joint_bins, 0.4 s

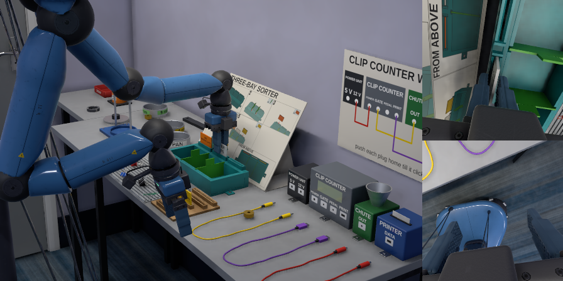R joints 6 -27 137 1 -98 -6, 303 -235 139, 21 0 -98, 0 -100 0, 94. L joints 10 34 56 0 -90 -88, 621 306 82, 0 0 -100, -98 -19 0, 14. Torso joints 761. Base. Camera -109 -1547 851, 33 88 -35, 94 -35 0

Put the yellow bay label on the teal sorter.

128 128 128 128 128 128 255 125 120 165 128 99 131 39 128 128 128 128
